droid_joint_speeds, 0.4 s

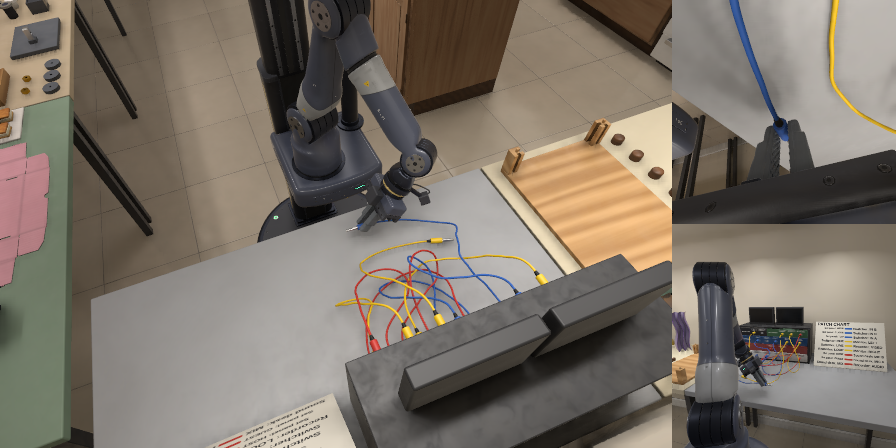R joints -23 26 107 -34 68 136, 382 13 49, -3 -57 -82, 100 -7 1, 12. Torso joints 387. Base. Camera 927 -212 886, -56 16 -82, 36 93 -6

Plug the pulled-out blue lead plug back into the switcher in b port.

[-0.08, -0.19, -0.21, -0.09, 0.09, -0.61, 1.00, 0.000, 0.000, 0.000, 0.000]
